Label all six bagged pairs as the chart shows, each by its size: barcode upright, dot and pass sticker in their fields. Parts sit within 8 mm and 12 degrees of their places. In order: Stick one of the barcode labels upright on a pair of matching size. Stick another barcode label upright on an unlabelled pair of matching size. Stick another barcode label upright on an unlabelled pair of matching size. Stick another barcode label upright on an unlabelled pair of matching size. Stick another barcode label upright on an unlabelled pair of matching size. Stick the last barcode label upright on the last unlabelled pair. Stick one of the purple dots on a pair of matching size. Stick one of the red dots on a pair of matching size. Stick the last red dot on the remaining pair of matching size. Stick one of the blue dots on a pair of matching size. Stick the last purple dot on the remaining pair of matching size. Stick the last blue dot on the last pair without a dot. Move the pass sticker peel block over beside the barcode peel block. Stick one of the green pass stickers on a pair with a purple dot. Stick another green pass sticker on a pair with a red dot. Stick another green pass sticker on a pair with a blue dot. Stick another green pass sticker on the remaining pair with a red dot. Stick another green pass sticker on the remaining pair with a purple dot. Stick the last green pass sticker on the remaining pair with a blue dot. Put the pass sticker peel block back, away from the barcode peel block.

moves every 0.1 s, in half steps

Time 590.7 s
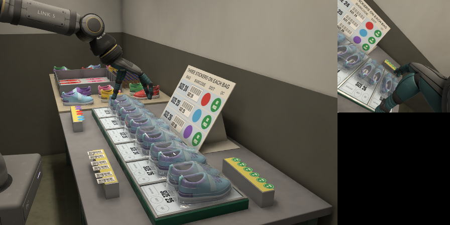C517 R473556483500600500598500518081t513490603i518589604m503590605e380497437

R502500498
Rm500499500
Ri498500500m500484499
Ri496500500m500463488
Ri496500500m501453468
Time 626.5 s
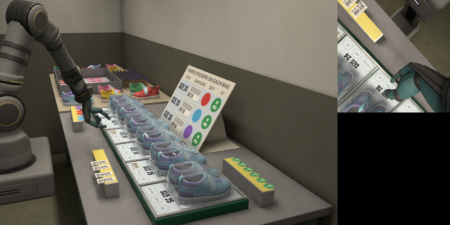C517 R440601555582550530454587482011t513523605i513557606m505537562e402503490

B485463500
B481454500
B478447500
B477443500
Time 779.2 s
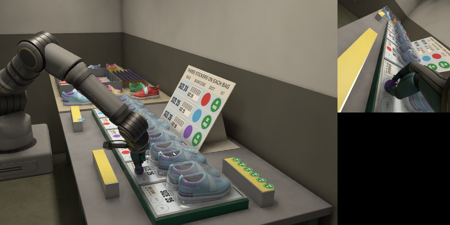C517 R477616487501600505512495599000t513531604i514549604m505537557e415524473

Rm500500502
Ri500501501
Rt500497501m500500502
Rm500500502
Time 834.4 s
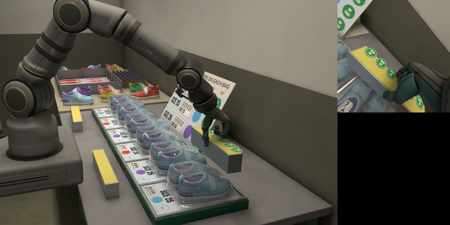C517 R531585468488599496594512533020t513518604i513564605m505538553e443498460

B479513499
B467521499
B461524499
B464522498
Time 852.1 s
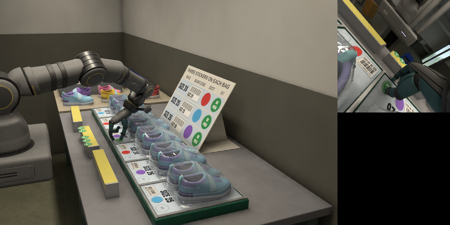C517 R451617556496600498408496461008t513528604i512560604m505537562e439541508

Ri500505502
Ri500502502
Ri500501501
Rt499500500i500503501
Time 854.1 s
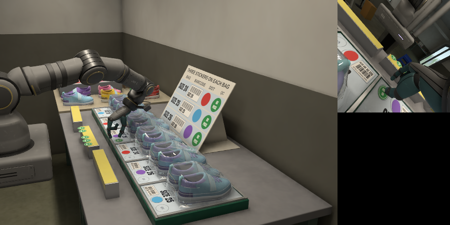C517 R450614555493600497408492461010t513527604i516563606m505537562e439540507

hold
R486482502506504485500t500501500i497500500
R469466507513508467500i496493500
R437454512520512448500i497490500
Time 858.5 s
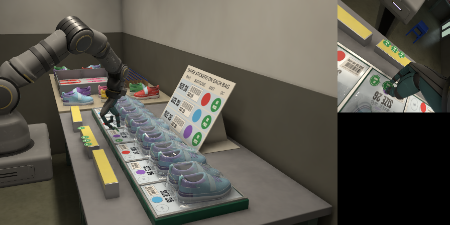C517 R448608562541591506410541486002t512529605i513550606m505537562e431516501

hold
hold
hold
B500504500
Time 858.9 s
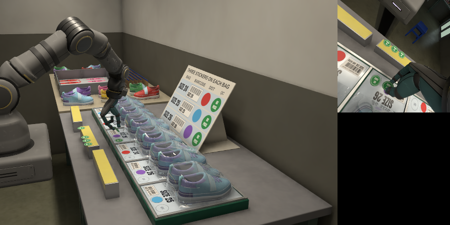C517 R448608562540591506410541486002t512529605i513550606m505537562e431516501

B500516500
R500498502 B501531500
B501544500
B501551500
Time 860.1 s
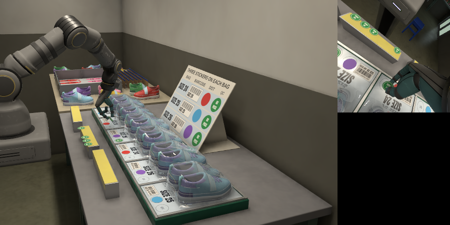C517 R437608594540591506410541486002t512529605i513550606m505537562e420516533

hold
hold
hold
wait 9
R500514500
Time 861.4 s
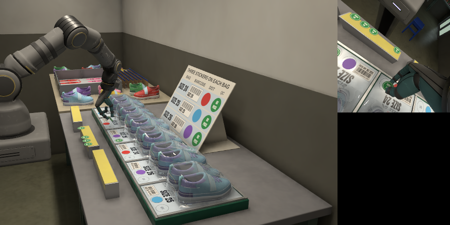C517 R437608594540591506410541486002t512529605i513550606m505537562e420516533

R500530500500500502500
R502536500498500514500
R504532499497500529500
R506524499495500541500
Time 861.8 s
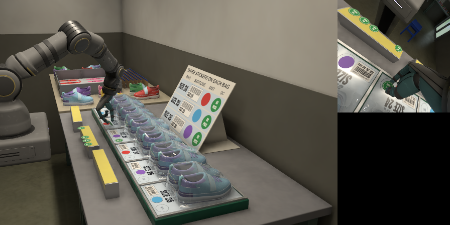C517 R437613594533594505407534486002t512529604i513550606m505537562e423522534

R506516499495500543500
R506510499495500541500
R504508497496500535500
R502506498496500527500
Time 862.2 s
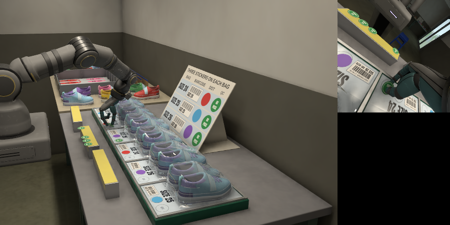C517 R437616594509600502402509485002t512529605i513550606m505537562e427534536

R500504498497500519500
R500504500496500515500
R500506500498500514500t501500500
hold
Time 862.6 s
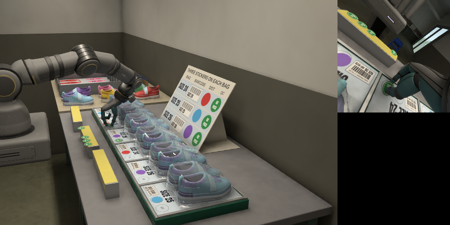C517 R436616594498600500401498485003t512528605i513551606m505537562e428540538

R500506498499500506500
hold
hold
hold
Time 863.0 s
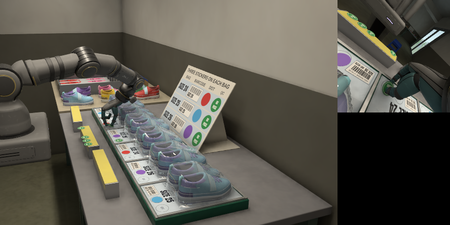C517 R436616594495600499401495485003t512528604i513551606m505537562e428542539

Ri499507500
Ri499509500
Ri499508499
Ri499510499
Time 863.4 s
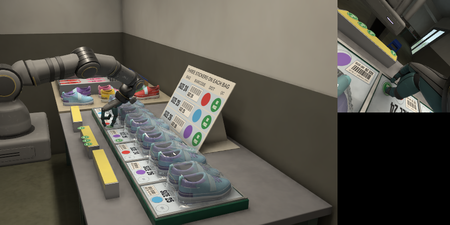C517 R436617594495600499401495485006t513528604i512558605m505537562e428542539

Ri499510500
Rt500499500i498512501
Ri499509501
Ri499506501
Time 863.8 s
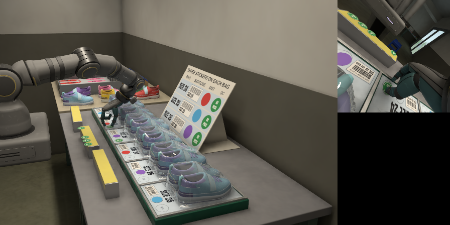C517 R437617594495600499401495485007t513529604i512560605m505537562e428542539

Ri499505501
Ri499503501
Ri500502501
hold
Ri500503501
Ri499504501
R496498499499500508500t499500500i499506501
R494496499499500516500i499508501
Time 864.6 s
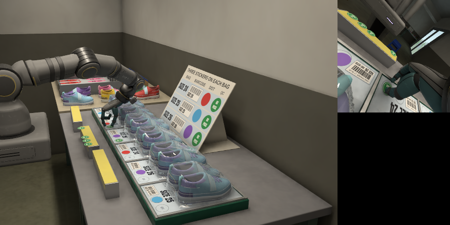C517 R436617594494600499401494485007t513528604i512558606m505537562e428543539

R492500499499498516500i499511501
R494504499i501504500
R496506499498500502500i502498499
R498502498i502495499
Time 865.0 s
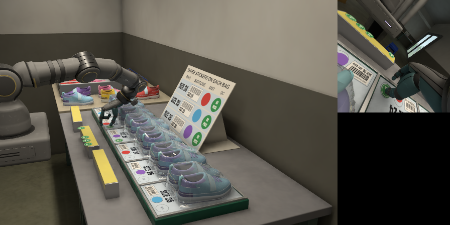C517 R435616594487599498402487484011t512527604i513565606m505537562e427546540

R498492498501500494500t501501500
R498480498502500489500t501501500
R498478498
Ri502500500
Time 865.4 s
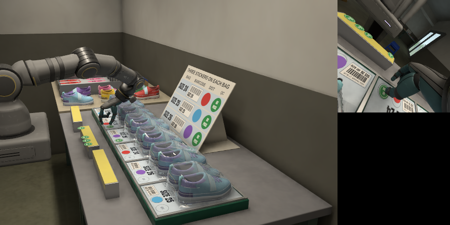C517 R435614594491600499402491485009t513528604i514562606m505537562e428541539

Ri503501500
hold
Ri502501500
R500496498499500496500i497499500
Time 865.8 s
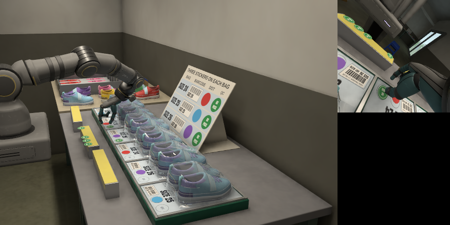C517 R435614594492600499402491485010t513528604i517563606m505537562e428541538

R491482495503500481500i496493500
R478468489504500465500i497489500
R456458477508502448500i499493500
R434458466510502436500t501510497i501492497m500500499
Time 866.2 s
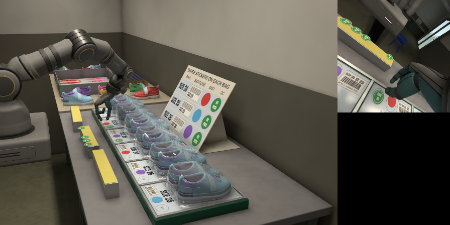C517 R431609592515599502402515485005t513528604i513554606m505537562e426527534

R411464454510502425500t500501500i500496499m501500500
R396474444511500419500t500505498i500492498m500500499
R391488439511500415500t501511495i502485495m500500498
R395500440511502415500t502520490i504478490m500500497
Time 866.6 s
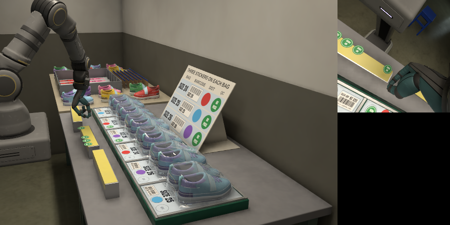C517 R415604583561579508422562488000t514536602i514544603m505537561e405500528

R408510448512502423500t499495502i499505502m500500501
R426518457512502435500t499495502i499505502m500500501
R453526471510502448500t500492502i499507502m500500502
R475528484508500460500
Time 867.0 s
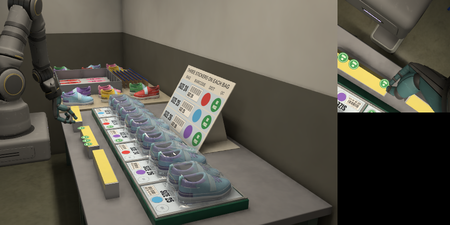C517 R403607576587549511452587493000t513530603i513549605m505537562e385494533

R491522493504500475500t500496501
R497510496
hold
hold
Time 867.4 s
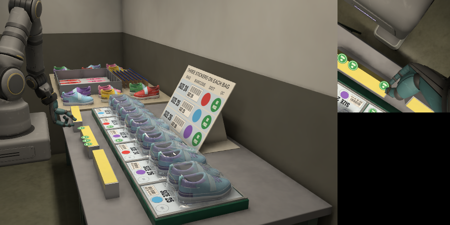C517 R403608576590542512459591494004t513527604i513551605m505537562e383497538

Rt500501500
R502502500
R504510499
R506520499
R512528500
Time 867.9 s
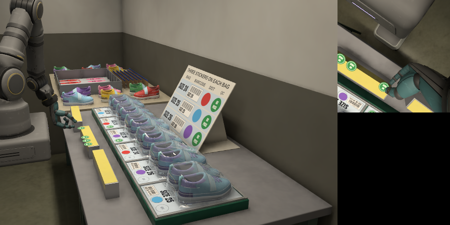C517 R403611576590542511459591494003t513528604i513551605m505537562e383498540

R516530501
R518522501
R518512499
R518502499
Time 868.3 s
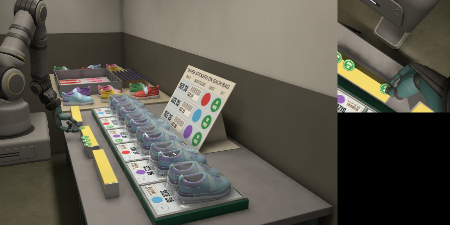C517 R406614576590542511459591494003t513528604i513551605m505537562e385500543

R516498501
R512492500
R506488499
R502480498
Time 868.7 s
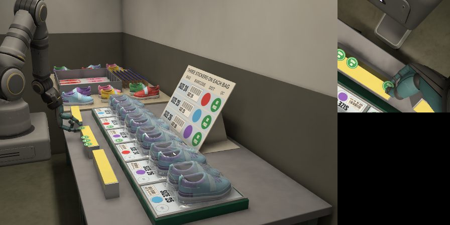C517 R408613576590542512459591494003t513528604i513551605m505537562e385500542

R502474500500500502500
R513464508498500514500
R528456520496500527500
R551456540494500539500
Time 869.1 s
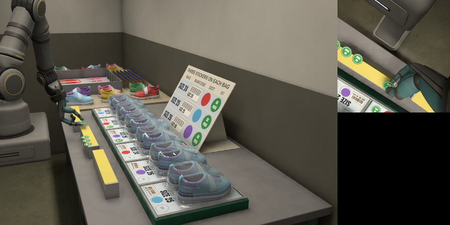C517 R410607579586551511450586493003t513528604i513551605m505537562e387496536

R570462559494498548500
R589476575493498556500
R598488581494496562500
R593500576494496560500
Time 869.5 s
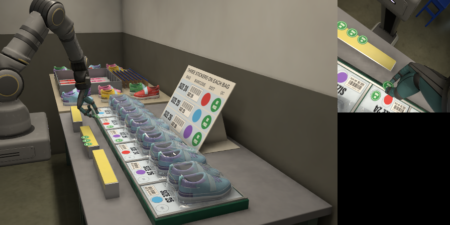C517 R424604592564577508424564489003t513528604i513551605m505537562e402501533

R582508566497496553500
R560516547497498541500
R542518532497498531500
R523514517499498518500
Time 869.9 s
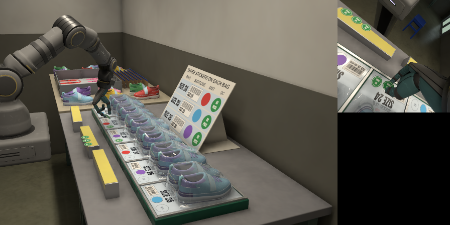C517 R434607600542590506411543486003t513528604i513551605m505537562e417516537

hold
hold
hold
hold
B500505500
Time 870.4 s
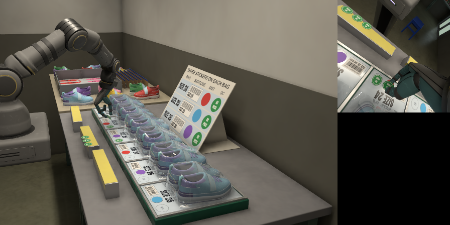C517 R434608600540591506410541486003t513528604i513551605m505537562e418519538

B500517500
B500533500
B500546499
B500552499
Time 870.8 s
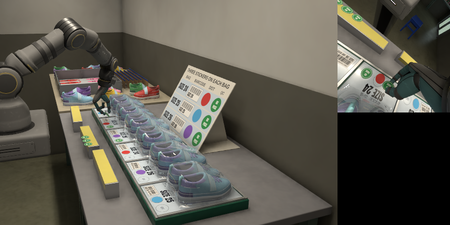C517 R430608612540591507410541486003t513528604i513551605m505537562e414518549

B500552499
B500546499
B500535500
B500519500
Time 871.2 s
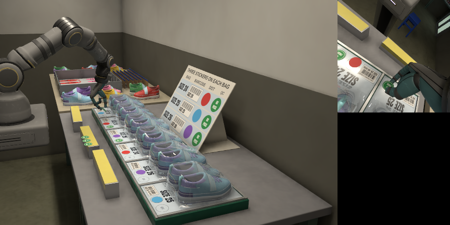C517 R423608631541591506410541486003t513528604i513551605m505537562e407518567

hold
hold
hold
hold
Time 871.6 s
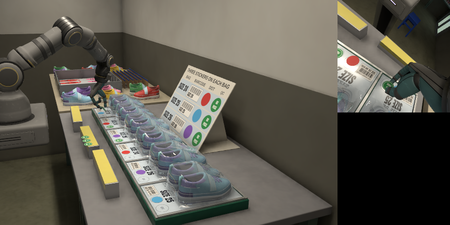C517 R423608631541591506410541486003t513528604i513551605m505537562e407518568

hold
hold
hold
Ri500499500
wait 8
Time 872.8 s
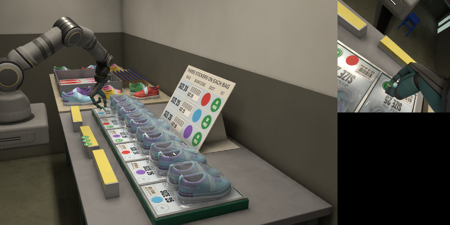C517 R423608631541591506410541486003t513528604i513550605m505537562e407518569

R500514500
R498528502500500502500
R501534504498500514500
R502530502495500531500
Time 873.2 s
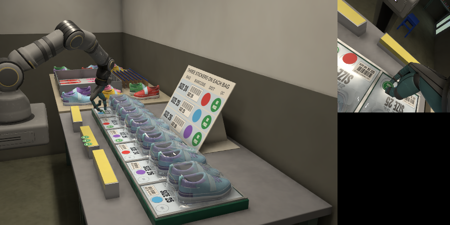C517 R422612632536593506408537486003t513528604i513550605m505537562e408521570

R504522499495500541500
R504518499493500544500
R506512499494500539500
R506508499496500535500
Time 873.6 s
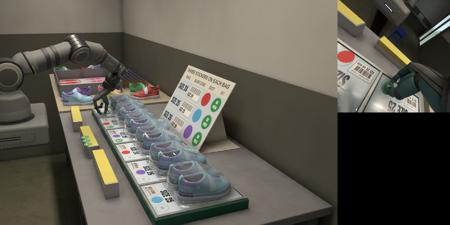C517 R422616632511599502402512485003t513528604i513550605m505537562e412534572

R502506498496500527500
R500504498497500519500
R500504498498500514500
R500504498498500514500
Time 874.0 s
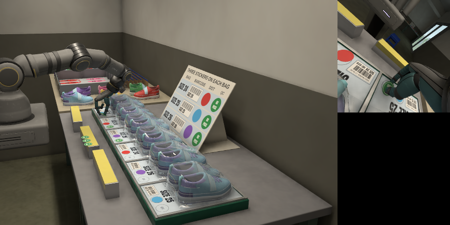C517 R422616632499600500401499485003t513528604i513551605m505537562e413542575

hold
R500504498499500506500
R500506498
hold
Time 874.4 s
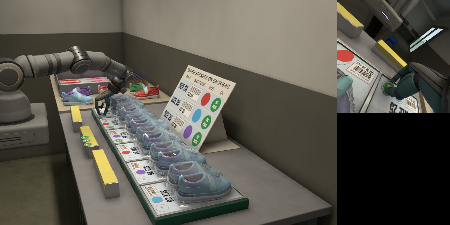C517 R422616632495600500401495485003t513528604i513551605m505537562e412545575

hold
Ri499507500
Rt501500500i499508499
Ri499508499
